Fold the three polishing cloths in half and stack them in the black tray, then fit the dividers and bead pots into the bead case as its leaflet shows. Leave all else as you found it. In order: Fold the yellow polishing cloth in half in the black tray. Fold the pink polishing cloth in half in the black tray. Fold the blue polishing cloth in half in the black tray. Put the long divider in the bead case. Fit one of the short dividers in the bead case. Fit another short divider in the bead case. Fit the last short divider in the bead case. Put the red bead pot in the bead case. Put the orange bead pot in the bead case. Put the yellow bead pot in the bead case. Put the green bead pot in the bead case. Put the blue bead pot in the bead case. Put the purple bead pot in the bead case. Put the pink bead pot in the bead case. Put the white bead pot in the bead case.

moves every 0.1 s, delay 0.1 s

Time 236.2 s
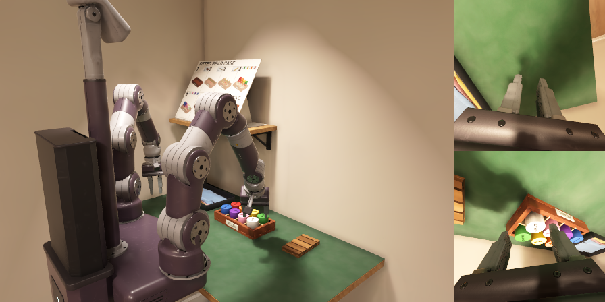C513 R525625528507586551401500513065e493525465 L422630588504600499402504483027e415522539

R507490457496508501500
R508491456495509501508
R508492455495509501500
R508493456495509501503
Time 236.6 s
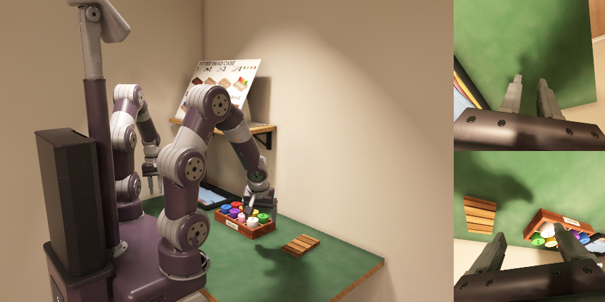C513 R528621511511589545403499525081e489519455 L422630588504600499402504483027e415522539

R506494464496507501500
R505496475497505500500
R503499487
R501500495499501500500
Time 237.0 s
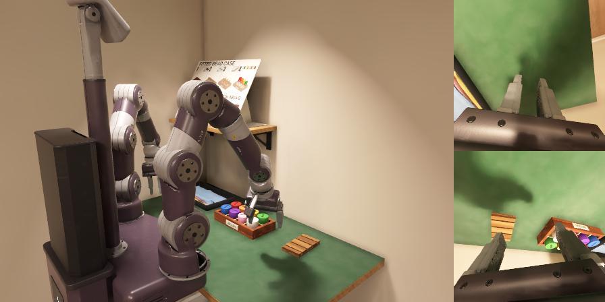C513 R531618498514590540406500533084e484516448 L422630587504600499402504483027e415522539

hold
R500500499
L500499499500500500540
L500499499500500500540
L500499500500500500540
L500499500500500500540
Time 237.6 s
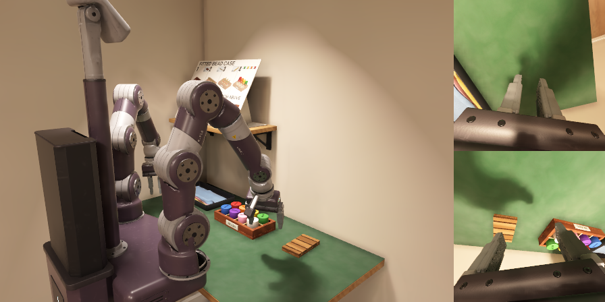C513 R531619497514591540406500533084e484516448 L422630587504600499402504483027e415522539

L500500499500500500540
L500500499500500500540
L500499499500500500517
hold
